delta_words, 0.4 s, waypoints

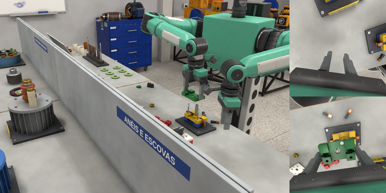R 218 470 1106, 1 100 0, 54 0 -84, 89. L 306 504 892, -1 100 0, -3 0 100, 32. Base. Camera 622, 0 40 91, 100 -1 0

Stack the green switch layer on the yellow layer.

R right 28 down 9 near 20 tipaway 0 close 10 L right 4 down 15 near 13 tipnear 1 cw 11 B500500500
